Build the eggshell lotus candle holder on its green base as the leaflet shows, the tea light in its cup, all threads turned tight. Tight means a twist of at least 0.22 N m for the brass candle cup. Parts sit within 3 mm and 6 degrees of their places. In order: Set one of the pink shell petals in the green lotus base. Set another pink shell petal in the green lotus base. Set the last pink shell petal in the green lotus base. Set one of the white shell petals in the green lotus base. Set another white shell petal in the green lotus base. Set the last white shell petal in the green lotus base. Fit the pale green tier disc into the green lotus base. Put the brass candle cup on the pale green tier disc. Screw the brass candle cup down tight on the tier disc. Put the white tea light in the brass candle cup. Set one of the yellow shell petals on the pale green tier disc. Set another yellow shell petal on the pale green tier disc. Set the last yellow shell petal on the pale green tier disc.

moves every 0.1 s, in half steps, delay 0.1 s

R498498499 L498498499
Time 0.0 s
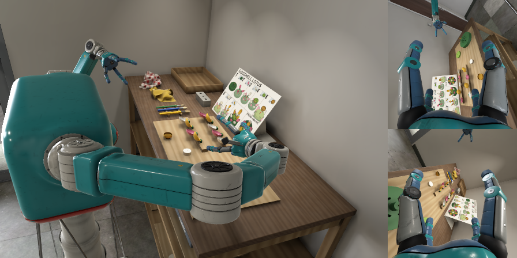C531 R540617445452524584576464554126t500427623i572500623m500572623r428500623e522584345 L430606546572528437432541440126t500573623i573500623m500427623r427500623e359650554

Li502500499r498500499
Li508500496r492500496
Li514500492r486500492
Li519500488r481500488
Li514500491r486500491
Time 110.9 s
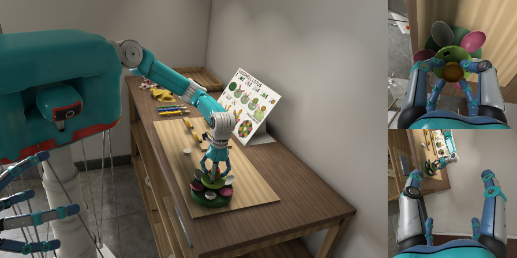C531 R455583330562524575577464448126t500427623i572500623m500572623r428500623e353557310 L535660451499600500524500597044t500528623i528500623m500471623r472500624e509611519

Lt500501500i499500500m500504500r501500499
Lt500499499i498500499m500500501r503500499
Lt500493498i491500497m500507498r511500496
Lt500487496i483500494m500515494r518500493
Lt500485495i478500491m500520491r523500490
Lt500486494
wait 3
L498498499500508500500
L498498499500546500500
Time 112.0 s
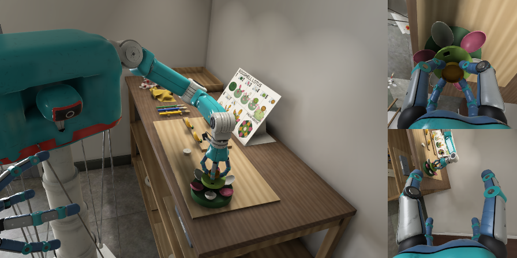C531 R455583330562524575577464448126t500427623i572500623m500572623r428500623e353557310 L535661452499600501524500597038t500526623i525500623m500475623r474500623e509611519

L500498500498588499500
L500498500498606499500
L500498500500608500500t500488495i482499492m500516493r520499491
L500498500499610502500t500489496i484499493m500514494r518499493
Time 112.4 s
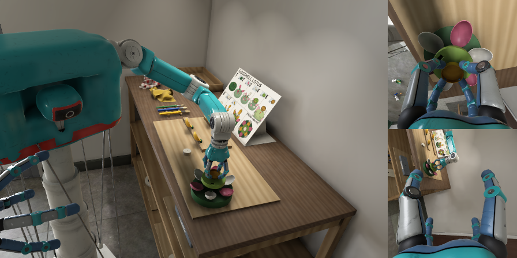C531 R455583330562524575577464448126t500427623i572500623m500572623r428500623e353557310 L535661452499600501571500570038t500526623i526500623m500475622r475500623e512607520

L500498500497612501500t500491497i485499495m500513496r516499494
L500498500497610501500i485499494m500513495r516499494
L500496500498608499500t500489496i483499493m500515494r518499493
L500498500498610499500t500490497i484499494m500513495r516499494
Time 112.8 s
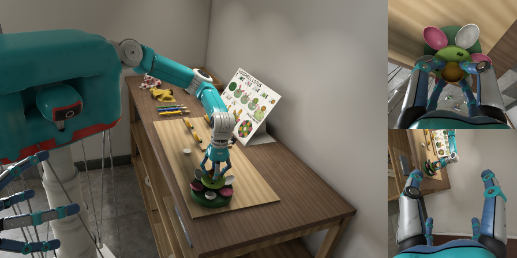C531 R455583330562524575577464448126t500427623i572500623m500572623r428500623e353557310 L535661452499600501600501493039t500526623i526500623m500474623r475500623e515601521

L500498500500610500500i485499494r516499494
L500498500499610502500t500489496i483499493m500515494r518499493
L500498500499610502500t500488495i481499492m500517493r520499492
L498498499498610499500t500487494i479499491m500519491r522499490
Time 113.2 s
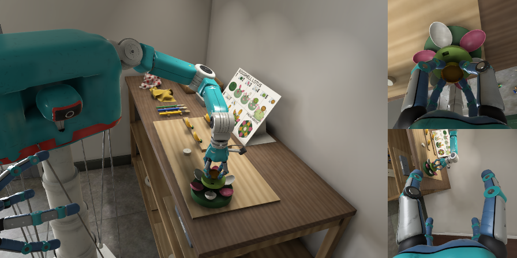C531 R455583330562524575577464448126t500427623i572500623m500572623r428500623e353557310 L535661452499600501562501421038t500526623i526500623m500474623r474500623e517596520

L498496499498610499500i479499491r522499490e504490499
L501498498499610502500t500489496i482499493m500516493r519499492
L501498498499610502500t500490497i484499494m500514495r517499493
L498496499498610499500t500489496i482498493m500517494r519498492
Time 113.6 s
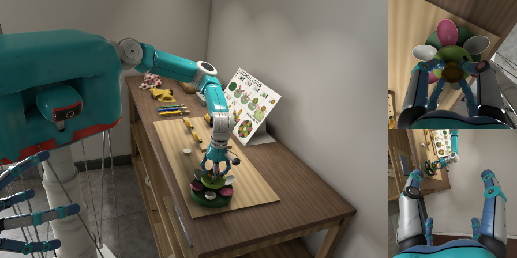C531 R455583330562524575577464448126t500427623i572500623m500572623r428500623e353557310 L535661452499600501483501402038t500525623i526500623m500474623r474500623e518593520

L499496497498610499500t500487495i481498492m500518492r521498490
L499498497499608502500i480498491m500520491r522498490
L499498497499610502500i480498492r522498490
L499496497500610500500i480498492m500519492r522498490
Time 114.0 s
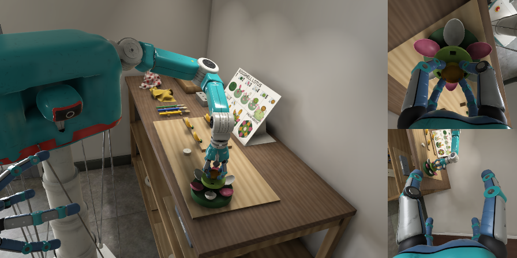C531 R455583330562524575577464448126t500427623i572500623m500572623r428500623e353557310 L535661452499600501415500447038t500526623i525500623m500474623r474500623e520589520

L499496497500606500500i480498492r522498490
L498498499497580501500i480498491r522498490
L498496499497550501500i480498491r522498490
L498496499500538500500i480498491r522498490
